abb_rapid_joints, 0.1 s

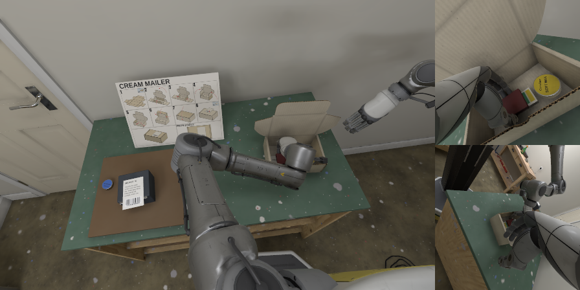R joints 69 70 -72 103 123 -61 -90, 601 -254 165, 25 10 -96, -50 86 -4, 45, tips 14 20 134, 25 81 136, 7 81 135, -11 82 131. L joints 64 31 -96 113 20 -81 108, 561 -8 32, 2 0 -100, -100 4 -2, 45, tips 12 -12 134, 25 -73 135, 6 -74 135, -12 -74 131. Torso joints 797. Base. Camera 133 251 823, 54 3 -84, -4 -100 -6
T_ROB_R: MoveAbsJ [68.7,69.8,-72.0,102.7,122.8,-60.8,-90.0], vmax, fine, tool0;
T_ROB_R: g_MoveTo 45.2;
T_ROB_R: Set_thumb [13.5,19.9,134.1];
T_ROB_R: Set_index [24.5,81.3,135.6];
T_ROB_R: Set_middle [6.6,81.5,135.2];
T_ROB_R: Set_ring [-11.0,82.0,131.2];
T_ROB_L: MoveAbsJ [64.2,31.2,-96.1,113.0,20.2,-81.2,108.3], vmax, fine, tool0;
T_ROB_L: g_MoveTo 44.8;
T_ROB_L: Set_thumb [12.3,-12.5,133.9];
T_ROB_L: Set_index [25.1,-73.3,135.5];
T_ROB_L: Set_middle [6.4,-73.7,135.5];
T_ROB_L: Set_ring [-11.6,-73.9,131.2];
Set_torso [796.7];
Set_base [0.0,0.0,0.0];

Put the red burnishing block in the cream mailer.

T_ROB_R: g_MoveTo 45.5;
T_ROB_R: Set_thumb [14.0,20.0,134.2];
T_ROB_R: Set_index [24.9,81.8,135.6];
T_ROB_R: Set_middle [6.6,81.8,135.2];
T_ROB_R: Set_ring [-11.0,82.6,131.2];
T_ROB_L: g_MoveTo 30.0;
T_ROB_L: Set_thumb [12.3,-22.5,132.9];
T_ROB_L: Set_index [24.1,-68.3,134.5];
T_ROB_L: Set_middle [6.4,-70.7,134.5];
T_ROB_L: Set_ring [-11.6,-72.9,131.2];
